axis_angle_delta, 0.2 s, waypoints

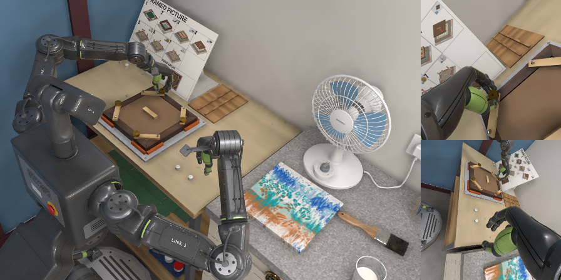R 332 -238 197, 0 0 -100, 49 87 0, 31, tips 15 24 124, 23 70 125, 6 70 125, -10 41 66, -21 39 59. L 587 243 64, -1 -1 -100, -98 18 1, 17, tips 14 -29 124, 24 -61 126, 6 -60 125, -10 -42 56, -22 -42 51. Base. Camera -357 -825 1191, 55 46 -70, 70 -71 8

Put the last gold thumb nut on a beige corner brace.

right position: 0.0 0.0 0.0; thumb: 0.0 0.0 0.0; index: 0.1 0.0 0.0; middle: -0.1 0.0 0.0; ring: 0.0 0.0 0.0; little: -0.1 0.0 -0.1
left position: 0.0 -0.1 -0.1; rotation: 0.00 0.00 -1.00 20.5; gripper: 0.2; thumb: 0.1 -1.3 -0.4; index: -0.1 0.8 -0.2; middle: 0.1 0.4 -0.2; ring: 0.0 0.0 0.0; little: 0.1 0.0 0.0
base: 0.0 0.0 0.0
